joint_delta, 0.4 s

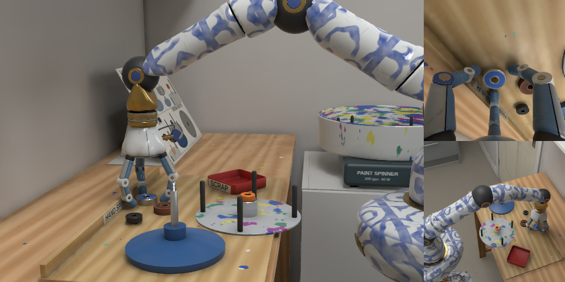R joints 17 51 12 68 -11 62 -116, 633 -106 24, 0 1 -100, -37 93 1, 58, tips 0 -37 146, 32 18 146, -32 19 146. Torso joints 515. Camera 436 918 351, 6 -98 -20, -100 -5 -2

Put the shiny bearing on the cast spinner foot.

R500500500500500500500486t500509500i494497500m508495500
